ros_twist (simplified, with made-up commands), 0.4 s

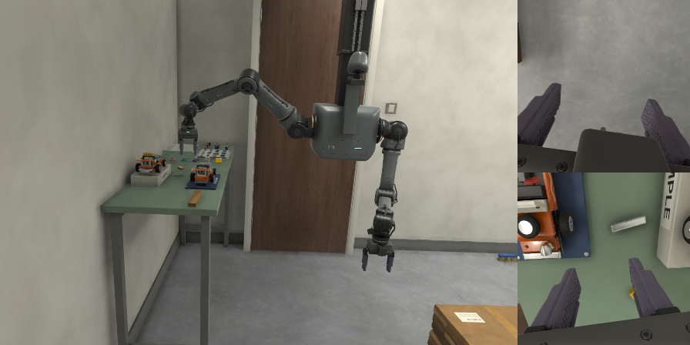R 91 -794 972, 0 0 -100, 18 -98 0, 56. L 450 107 583, 0 0 -100, 0 -100 0, 94. Base. Camera 1813 -384 1325, -97 -3 -25, -4 100 5

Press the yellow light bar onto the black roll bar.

right_twist: {linear: {x: -0.137, y: -0.097, z: -0.026}, angular: {x: 0.01, y: -0.01, z: -1.31}}
right_gripper: {position: 0.056}
left_twist: {linear: {x: 0.000, y: 0.000, z: 0.000}, angular: {x: 0.00, y: 0.00, z: 0.00}}
left_gripper: {position: 0.094}
cmd_vel: {linear: {x: 0.000, y: 0.000}, angular: {z: 0.000}}
